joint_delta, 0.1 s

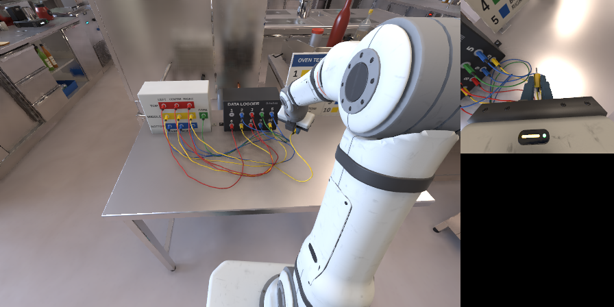R joints 0 12 114 -32 32 58, 592 -68 133, 42 -29 -86, -57 -82 0, 12. Torso joints 438. Base. Head 3 46. Camera 4 154 591, 70 4 -72, 5 -100 0

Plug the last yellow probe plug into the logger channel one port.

R447502498514483462488 B500500500
